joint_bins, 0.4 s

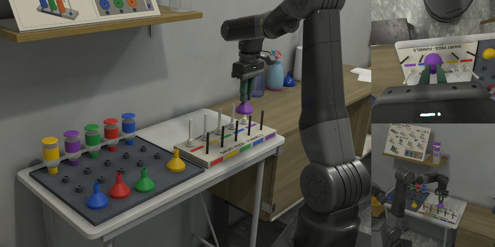R joints 30 27 77 1 76 -20, 448 -302 182, 0 1 -100, 19 98 1, 15. Torso joints 308. Base. Camera -124 902 641, 51 -76 -39, -82 -57 2

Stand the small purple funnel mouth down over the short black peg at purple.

160 153 92 128 139 96 32 128 128 128 128
